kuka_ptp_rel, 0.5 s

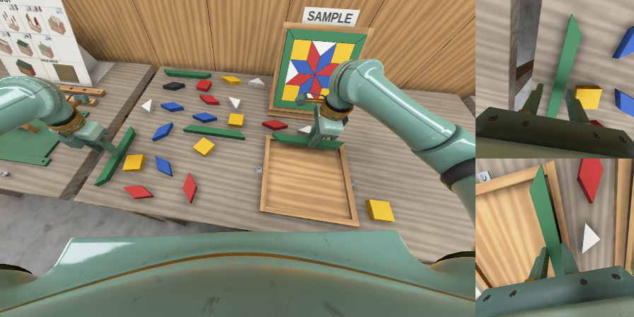R joints 55 49 -50 114 116 -132 22, 435 -250 64, -1 1 -100, 98 -18 -1, 24. L joints 56 75 -57 108 110 -103 52, 419 416 49, -1 0 -100, -18 -98 0, 44. Torso joints 318. Base. Camera 139 -1 485, 48 -1 -88, -2 -100 0

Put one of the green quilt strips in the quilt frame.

R: PTP_REL {A1 -0.43, A2 0.29, A3 0.42, A4 0.13, A5 -0.56, A6 0.26, A7 -1.04}
R: GRIP(0.0)
L: PTP_REL {A1 0.01, A2 -0.04, A3 -0.01, A4 -0.06, A5 0.00, A6 -0.02, A7 -0.02}
